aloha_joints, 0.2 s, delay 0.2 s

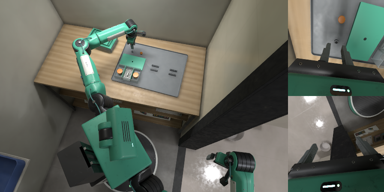R joints 139 66 -115 120 -64 99 -161, 434 -334 1092, 0 0 -100, -53 85 0, 110. L joints 111 84 -116 84 -87 85 -47, 501 669 884, 0 0 -100, -73 -68 0, 30. Torso joints 550. Base. Camera 111 -166 2014, 19 34 -92, 85 -52 -1
[1.937, 1.457, -2.029, 1.460, -1.520, 1.482, -0.826, 0.27, 2.423, 1.160, -2.008, 2.101, -1.114, 1.721, -2.802, 1.00, 0.550, 0.000, 0.000, 0.000]

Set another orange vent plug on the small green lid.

[1.891, 1.336, -2.085, 1.469, -1.474, 1.373, -0.713, 0.27, 2.421, 1.161, -2.006, 2.103, -1.115, 1.720, -2.801, 1.00, 0.550, 0.000, 0.000, 0.000]
